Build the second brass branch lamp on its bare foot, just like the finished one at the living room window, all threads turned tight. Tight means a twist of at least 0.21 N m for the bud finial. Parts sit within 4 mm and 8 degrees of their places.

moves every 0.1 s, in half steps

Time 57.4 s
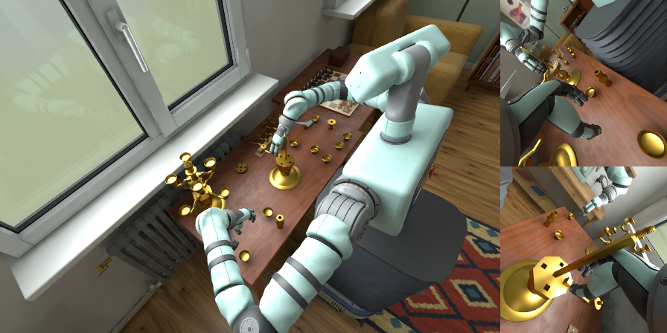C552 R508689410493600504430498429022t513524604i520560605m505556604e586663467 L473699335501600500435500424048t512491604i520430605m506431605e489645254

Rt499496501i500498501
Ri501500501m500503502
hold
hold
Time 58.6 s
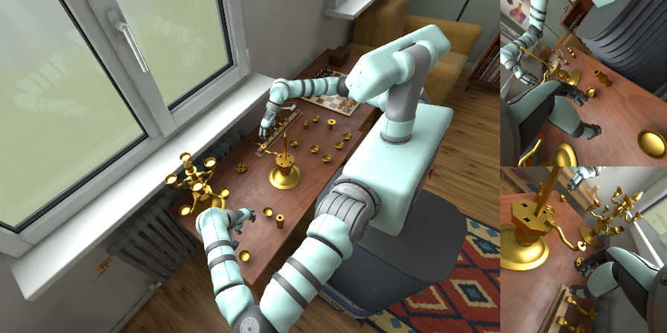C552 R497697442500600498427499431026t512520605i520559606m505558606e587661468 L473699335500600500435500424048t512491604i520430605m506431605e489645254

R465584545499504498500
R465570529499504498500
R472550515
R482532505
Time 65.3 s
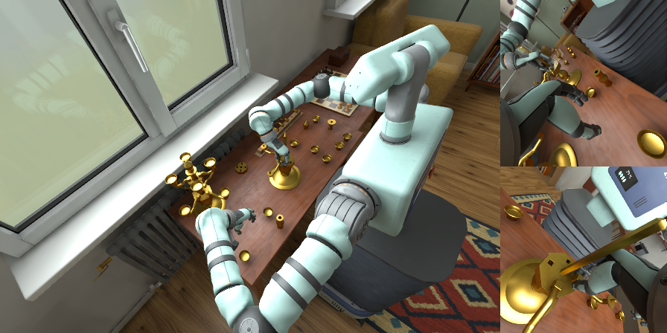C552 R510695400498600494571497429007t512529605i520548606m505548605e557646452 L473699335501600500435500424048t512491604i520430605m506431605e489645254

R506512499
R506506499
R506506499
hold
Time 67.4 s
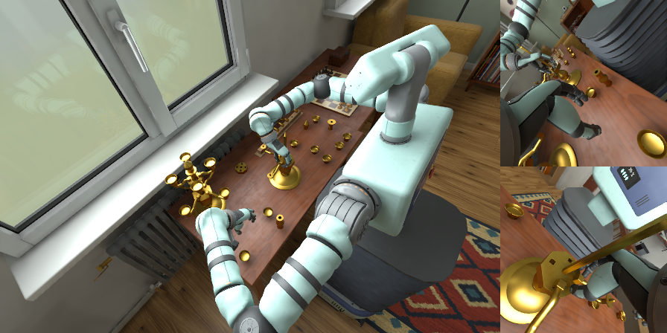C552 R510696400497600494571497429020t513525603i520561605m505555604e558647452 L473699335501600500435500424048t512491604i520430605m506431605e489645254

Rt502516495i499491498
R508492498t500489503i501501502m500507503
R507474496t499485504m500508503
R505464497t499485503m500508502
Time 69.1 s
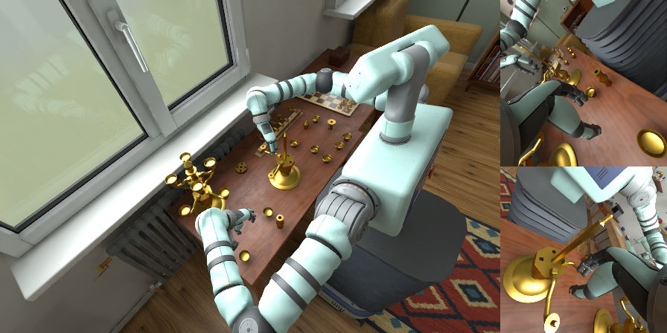C552 R500683412498600498525499403026t512519605i520558606m505559605e561644456 L472699335501600500435500424048t512491604i520430605m506431605e489645254

R529524604502566499500
R540536608501560497500
R540542608501554497500
R537546607501552497500
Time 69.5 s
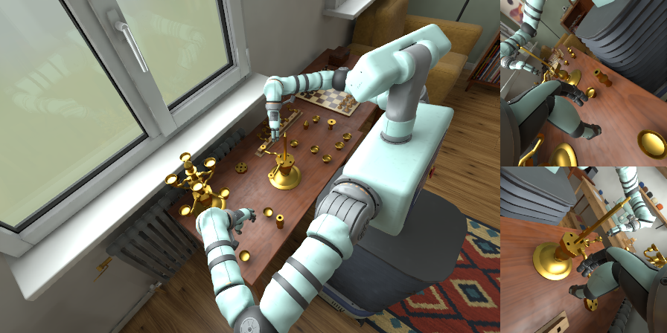C552 R507691436499600500480499402026t512519605i520558606m505559605e581652468 L473699335500600500435500424048t512491604i520430605m506431605e489645254

R532550605501550497500
R527554605500548496500
R517556604501548497500
R510556598501546497500
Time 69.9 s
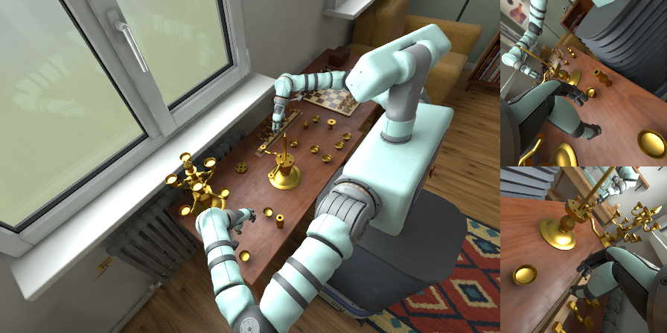C552 R512703459502600499446500416026t512519605i520558606m505559605e595657472 L473699335501600500435500424048t512491604i520430605m506431605e489645254

R503550584501540497500
R495540568500534500500
R493528547500526500500
R495518530502516499500
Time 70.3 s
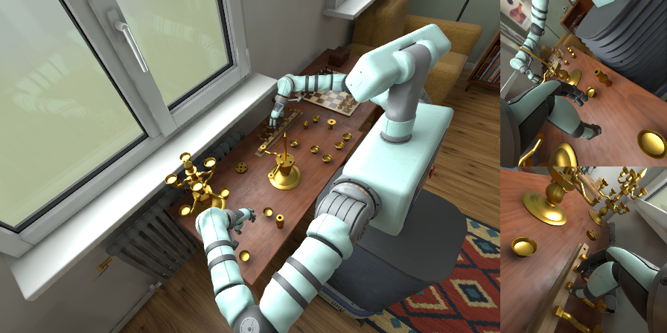C552 R511711473503600497428501431026t512519605i520558606m505559605e596661471 L473699335501600500435500424048t512491604i520430605m506431605e489645254

R497510513
R501502502501502502500
hold
hold
hold
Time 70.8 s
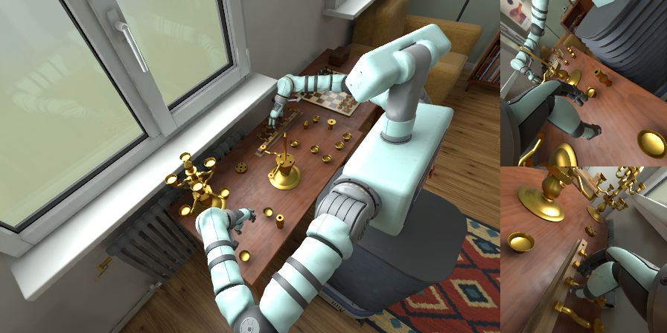C552 R510712474503600498426501432026t512519605i520558606m505559605e596661471 L473699335501600500435500424048t512491604i520430605m506431605e489645254

hold
R503516496500502500500t500501500
R504532494503504501500
R504534495
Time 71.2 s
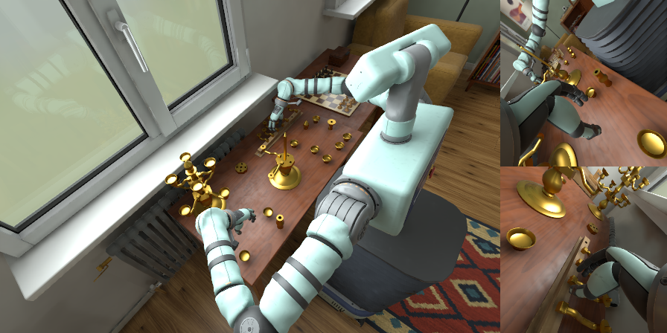C552 R510717473503600499425502434026t513520605i520558606m505559605e596663470 L473699335501600500435500424048t512491604i520430605m506431605e489645254

R505526497
R505516497
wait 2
Rt500500499
Rt500505499i500496500m500497500
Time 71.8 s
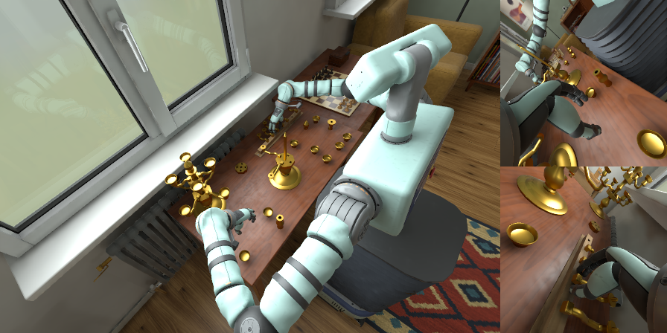C552 R510719473503600499425501434025t513520605i520558606m505558605e596665469 L473699335501600500435500424048t512491604i520430605m506431605e489645254

Rt500506500i500494500m500495500
Ri500494500m500495500
Rt500504500i500493499m500495500
Rt500501500i500492499m500495500
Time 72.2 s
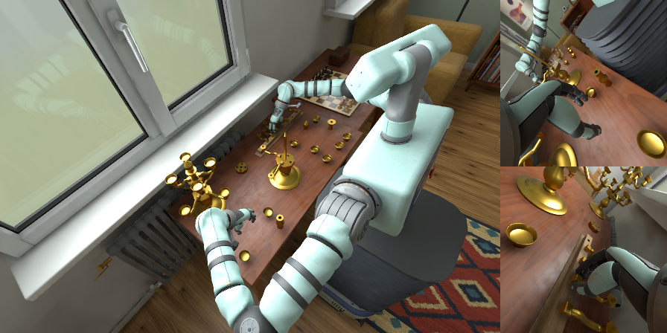C552 R510719473502600499425501434015t513525605i520553606m505553605e595665469 L473699335501600500435500424048t512491604i520430605m506431605e489645254

Rm500495500
Ri500494500m500495500
Rt500499500i500499500m500495500
Rt500505499i499498499m500498499
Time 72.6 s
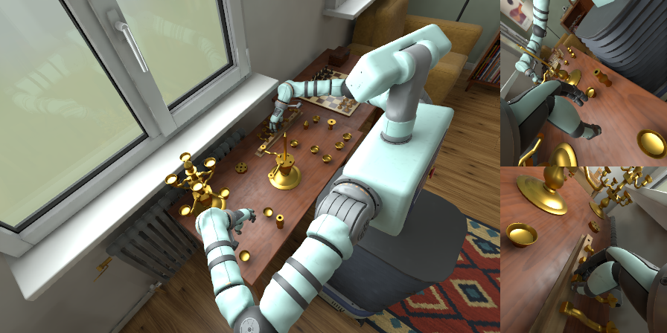C552 R510719473503600499425501434010t512525605i521547606m506548606e595665469 L473699335501600500435500424048t512491604i520430605m506431605e489645254

Rt501514496i498495498m499496498
Rt502522492i498491496m499493495
Rt503522491i498490496m499491495
R504502500i498489496m500490495
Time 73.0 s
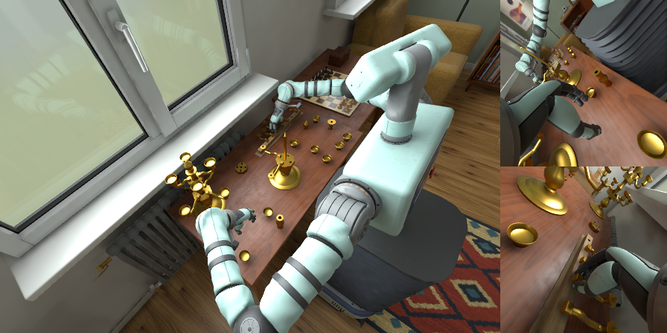C552 R510719473503600499425501434007t512528604i520547605m505548605e596665469 L473699335501600500435500424048t512491604i520430605m506431605e489645254

hold
R504500500
R504490500
R504476500
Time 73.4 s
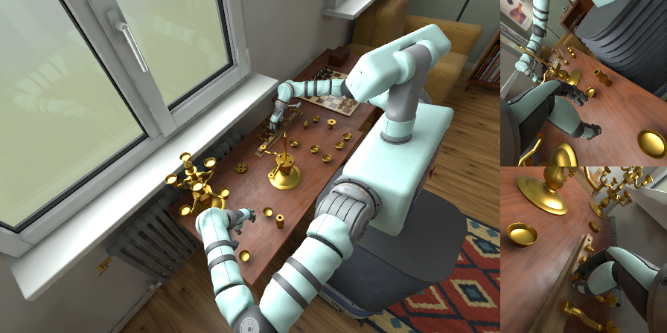C552 R510719473503600499425501434007t512528604i520548606m507548605e596664470 L473699335501600500435500424048t512491604i520430605m506431605e489645254

R504468498
R505470497
R506482499
hold
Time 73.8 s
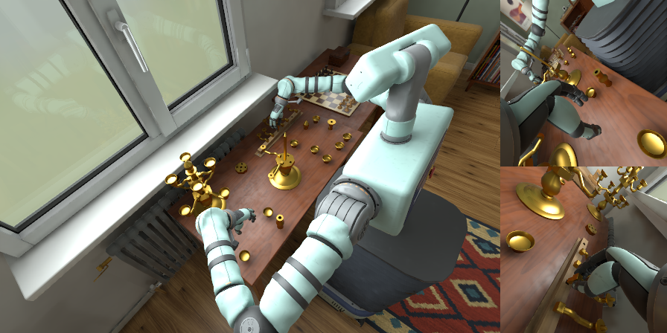C552 R510713473503600499425502434007t512529604i520548606m507548605e596662471 L473699335500600500435500424048t512491604i520430605m506431605e489645254

R504498498
hold
hold
hold
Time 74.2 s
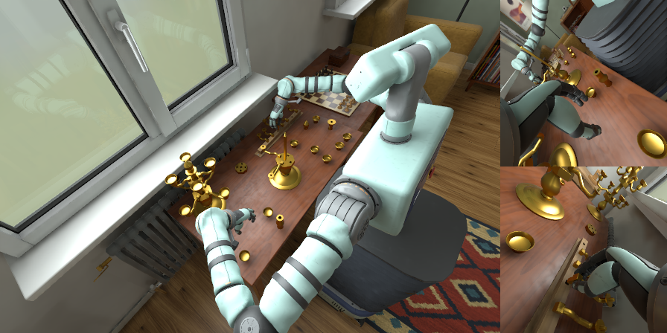C552 R510713473503600499425502434007t512529604i520548606m507548605e596662471 L473699335501600500435500424048t512491604i520430605m506431605e489645254

R521490493500486500500
R539478489501470502500
R557466480501452502500
R569456469499436503500
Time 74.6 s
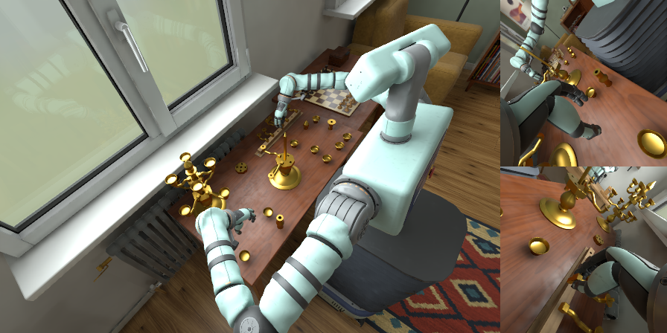C552 R517709471502600501441502419007t513529604i520548606m507548605e600658473 L473699335501600500435500424048t512491604i520430605m506431605e489645254

R572452461499428503500t503520492i497488495m498489494
R567448452499426503500
R560448442498426501500
R554450434498426501500
